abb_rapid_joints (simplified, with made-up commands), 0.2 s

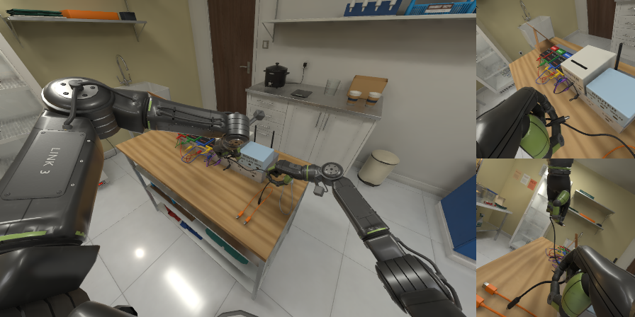R joints 50 16 -40 64 103 -61 -59, 568 22 151, -1 58 -81, 25 79 56, 0, tips 17 36 107, 20 49 108, 6 46 63, -10 43 55, -22 42 50. L joints 114 30 -118 101 70 -81 134, 562 168 244, 22 -18 -96, -55 -84 3, 0, tips 17 -36 106, 19 -54 108, 7 -45 62, -10 -42 56, -22 -42 51. Torso joints 468. Base. Head 16 39. Camera 107 23 627, 75 21 -63, 27 -96 0
T_ROB_R: MoveAbsJ [50.4,16.1,-40.5,63.8,103.2,-60.6,-59.1], v10, fine, tool0;
T_ROB_R: g_MoveTo 0.0;
T_ROB_R: Set_thumb [17.1,35.9,106.7];
T_ROB_R: Set_index [19.7,48.9,107.9];
T_ROB_R: Set_middle [6.2,45.5,62.7];
T_ROB_R: Set_ring [-9.8,43.5,55.3];
T_ROB_R: Set_little [-22.0,41.6,50.5];
T_ROB_L: MoveAbsJ [114.4,30.5,-117.6,101.2,70.2,-81.3,134.2], v10, fine, tool0;
T_ROB_L: g_MoveTo 0.0;
T_ROB_L: Set_thumb [17.4,-35.5,105.9];
T_ROB_L: Set_index [18.8,-54.1,107.6];
T_ROB_L: Set_middle [6.6,-44.7,62.4];
T_ROB_L: Set_ring [-10.0,-42.2,56.3];
T_ROB_L: Set_little [-21.8,-41.7,51.3];
Set_torso [467.7];
Set_base [0.0,0.0,0.0];
Set_head [15.6,39.0];

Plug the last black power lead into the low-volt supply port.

T_ROB_R: MoveAbsJ [48.4,15.1,-38.8,64.0,103.3,-56.5,-60.5], v60, fine, tool0;
T_ROB_R: g_MoveTo 0.6;
T_ROB_R: Set_thumb [18.2,47.0,100.8];
T_ROB_R: Set_index [21.8,37.9,99.8];
T_ROB_R: Set_middle [6.2,45.5,62.8];
T_ROB_R: Set_ring [-9.9,43.7,54.9];
T_ROB_R: Set_little [-21.6,41.6,50.6];
T_ROB_L: MoveAbsJ [109.4,30.4,-119.4,96.5,69.0,-78.2,142.9], v300, fine, tool0;
T_ROB_L: Set_thumb [20.5,-56.2,92.6];
T_ROB_L: Set_index [23.2,-35.3,94.3];
T_ROB_L: Set_middle [6.5,-44.7,62.3];
T_ROB_L: Set_ring [-10.1,-42.4,56.0];
T_ROB_L: Set_little [-21.5,-41.7,51.3];
Set_base [0.0,0.1,0.0];
